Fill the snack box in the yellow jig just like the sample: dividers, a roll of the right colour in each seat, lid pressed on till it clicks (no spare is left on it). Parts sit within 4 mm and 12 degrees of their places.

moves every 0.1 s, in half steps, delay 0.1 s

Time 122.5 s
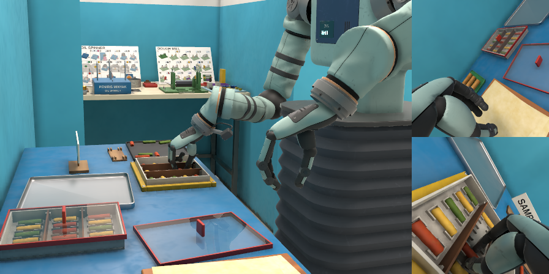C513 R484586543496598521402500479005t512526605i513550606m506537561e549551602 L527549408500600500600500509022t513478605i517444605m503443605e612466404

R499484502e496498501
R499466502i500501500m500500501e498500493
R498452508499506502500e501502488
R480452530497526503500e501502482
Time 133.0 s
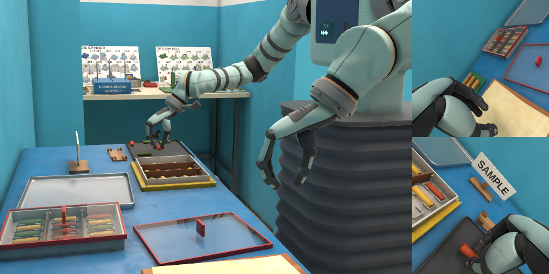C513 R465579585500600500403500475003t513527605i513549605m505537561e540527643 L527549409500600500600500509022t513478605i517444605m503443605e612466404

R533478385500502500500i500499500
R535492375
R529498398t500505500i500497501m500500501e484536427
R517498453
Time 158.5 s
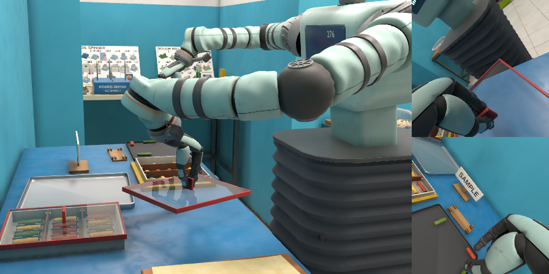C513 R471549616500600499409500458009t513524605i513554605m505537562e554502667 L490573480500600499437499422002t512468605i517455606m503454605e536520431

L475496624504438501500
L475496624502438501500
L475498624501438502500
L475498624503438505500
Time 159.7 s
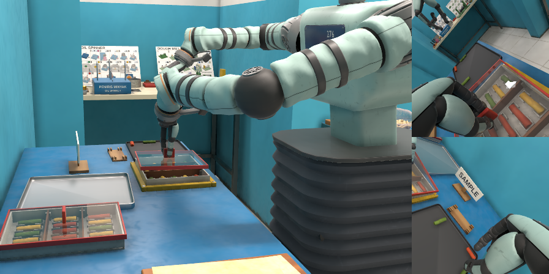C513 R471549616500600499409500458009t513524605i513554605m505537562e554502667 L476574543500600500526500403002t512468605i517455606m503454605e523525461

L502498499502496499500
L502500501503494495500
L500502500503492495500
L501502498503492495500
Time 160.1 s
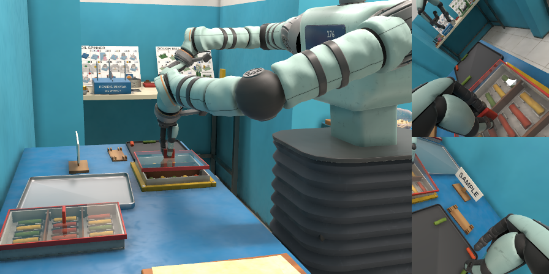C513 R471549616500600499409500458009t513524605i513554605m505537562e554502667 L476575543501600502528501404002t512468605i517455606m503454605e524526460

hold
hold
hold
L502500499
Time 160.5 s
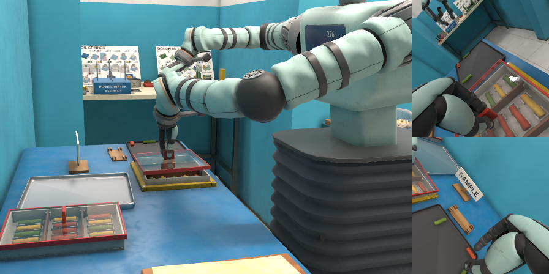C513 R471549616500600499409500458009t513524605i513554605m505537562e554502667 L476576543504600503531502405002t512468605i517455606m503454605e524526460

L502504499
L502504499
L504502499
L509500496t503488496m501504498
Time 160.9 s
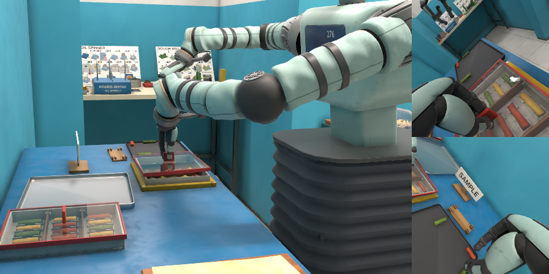C513 R471549616500600499409500458009t513524605i513554605m505537562e554502667 L476577543504600503531502405002t512468605i517455606m503454605e524527461

L512500493502500501500
L510500492503500503500
L507500496505500505500
L502500501505500505500
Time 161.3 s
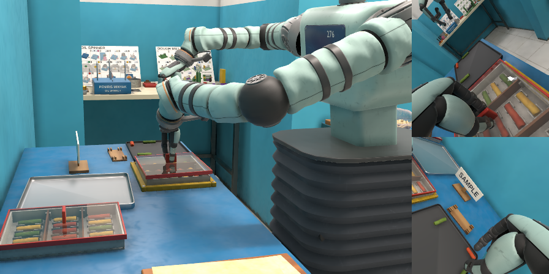C513 R471549616500600499409500458009t513524605i513554605m505537562e554502667 L478578542502600505531504405002t513468605i517455606m504453605e525528459

L498500501503500505500
L500500500501500502500
L502500499
hold
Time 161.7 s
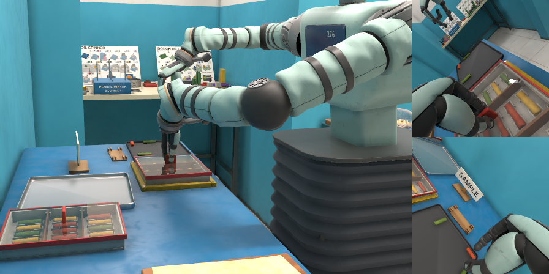C513 R471549616500600499409500458009t513524605i513554605m505537562e554502667 L477578542500600507531506405002t513468605i517455606m504453605e526530458

hold
L503490497
L503482497
L502478499
L502478501
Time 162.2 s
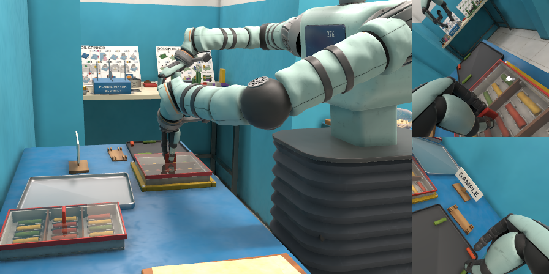C513 R471549616500600499409500458009t513524605i513554605m505537562e554502667 L477577542500600507531506405002t513468605i517455606m504454605e526529458

L502484501
hold
hold
hold
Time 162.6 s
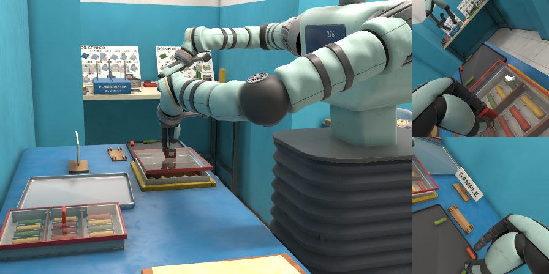C513 R471549616500600499409500458009t513524605i513554605m505537562e554502667 L477574542500600507531506405002t513468605i517455606m504454605e525528457

L500498500499502498500
L499500502497502495500
L498502501497502495500
L498502499497502495500
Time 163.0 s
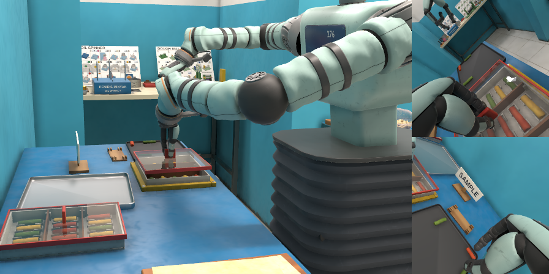C513 R471549616500600499409500458009t513524605i513554605m505537562e554502667 L477575542502600505530504405002t513468605i517455606m504454605e525527459

L500498500
hold
L502496499
hold
L502498499
L502502499
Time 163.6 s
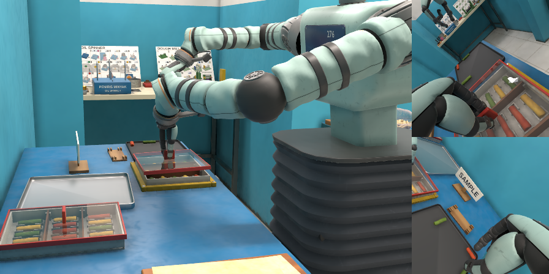C513 R471549616500600499409500458009t513524605i513554605m505537562e554502667 L476576542504600504530503405002t513468605i517455606m504454605e524527460

L502504499
L502504499
L502504499
L507502496
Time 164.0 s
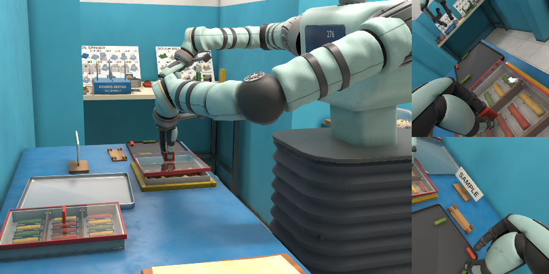C513 R471549616500600499409500458009t513524605i513554605m505537562e554502667 L476577542504600504530503405002t513468605i517455606m504454605e524528461

L512498493
L512498493503500503500
L507500496505500505500
L502500499505500505500
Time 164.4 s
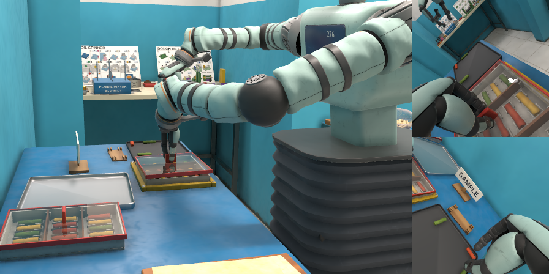C513 R471549616500600499409500458009t513524605i513554605m505537562e554502667 L478578542503600505530504405002t513468605i517455606m504453605e525529459

L498500499
L500500500501500502500
L502500501
L502500499
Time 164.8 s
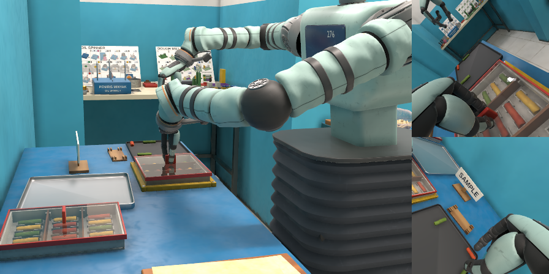C513 R471549616500600499409500458009t513524605i513554605m505537562e554502667 L477579542500600507530507405002t513468605i517455606m504453605e526530458

hold
hold
L502500499
L502504499
L502508499
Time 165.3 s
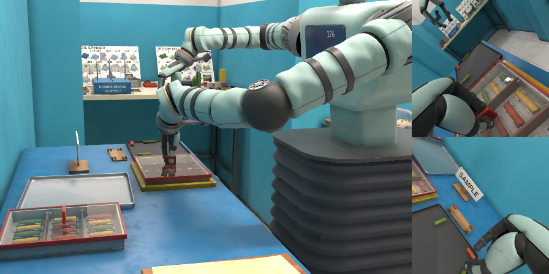C513 R471549616500600499409500458009t513524605i513554605m505537562e554502667 L477579542500600508530507405002t513468605i517455606m504454605e526531458

L502510499
L502514499
L502516499
L502516499t501489496
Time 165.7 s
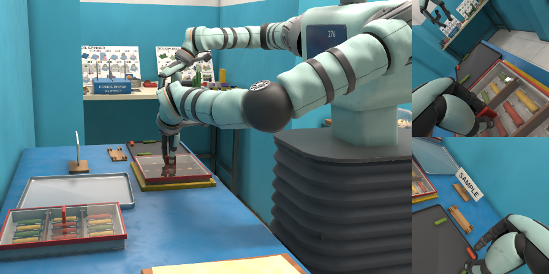C513 R472549616500600499409500458009t513524605i513554605m505537562e553502667 L477580542500600508530507405001t513468605i517455606m504454605e526531459

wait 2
L502506499t500494498i500505498m500502499
L502498499t500499500i500499500m500500501
L502496499t500501500m500499500
L504496499t500501500i500498500m500498500
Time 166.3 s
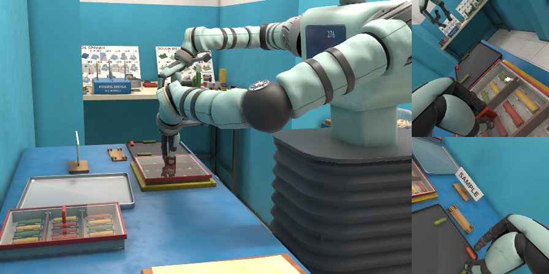C513 R471549616500600499409500458009t513524605i513554605m505537562e553502667 L477579542500600507530507405003t513469605i518454606m504453606e526531458

L504494499t500502500i500498500m500497500
L502490499t500502500i500497500m500497500
L502478499t500508500i500490500m500492500
L503464497t500513500i500486499m500487500
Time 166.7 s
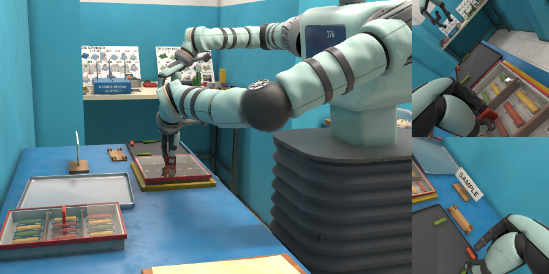C513 R471549616500600499409500458009t513524605i513554605m505537562e554502667 L477578542500600507530507405008t513472605i518451606m504450605e526531458

L505442489t500515500i500484499m500485500
L508426477500496500500t500510500
L515428450500484500500
L524436426500474500500
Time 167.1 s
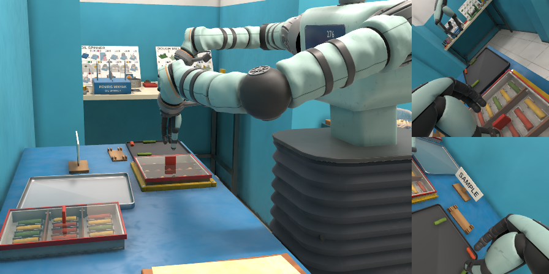C513 R471549616500600499409500458009t513524605i513554605m505537562e554502667 L478565538500600507533507406038t513486605i518435605m504435605e525524453

L528448410501468498500
L528460404501466498500
L528464404501466498500i500501500
L527464408501468498500
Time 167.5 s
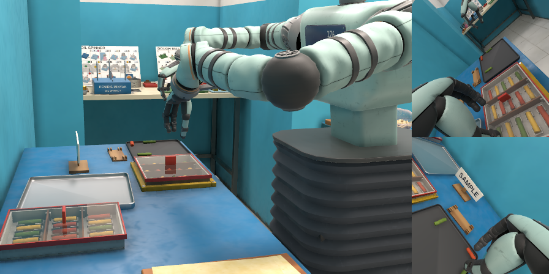C513 R471549616500600499409500458009t513524605i513554605m505537562e554502667 L483555519498600507555508417040t513487605i518434605m504434605e532517434

L523470421498476499500
L520480441499486498500
L511488468
hold
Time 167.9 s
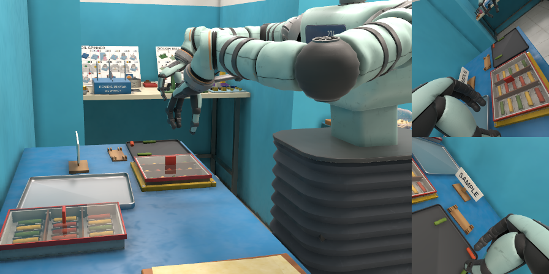C513 R472549616500600499409500458009t513524605i513554605m505537562e554502667 L488550504497600507567507426040t513487605i518435605m504434605e542511421

hold
hold
hold
hold
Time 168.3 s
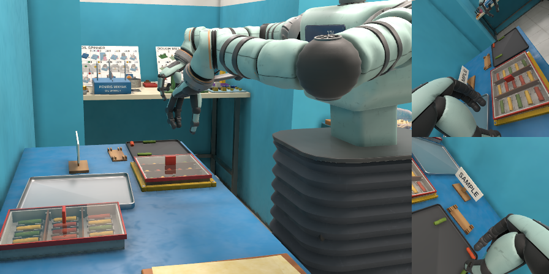C513 R471549616500600499409500458009t513524605i513554605m505537562e554502667 L488549503498600507567507426040t513487605i518435605m504434605e543510420

hold
hold
hold
hold
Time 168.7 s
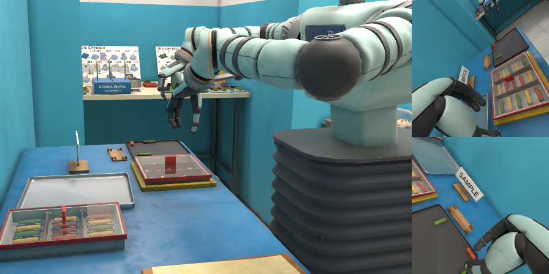C513 R471549616500600499409500458009t513524605i513554605m505537562e554502667 L488549503498600507567507426040t513487605i518435605m504434605e543510420

hold
hold
hold
hold
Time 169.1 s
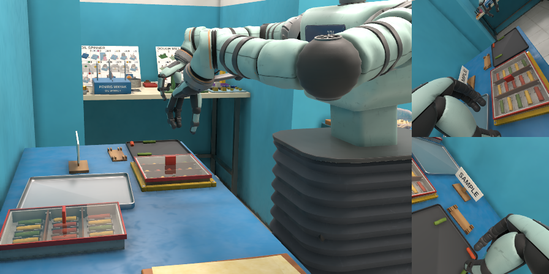C513 R471549616500600499409500458009t513524605i513554605m505537562e554502667 L488549503498600507567507426040t513487605i518435605m504434605e543510420

done
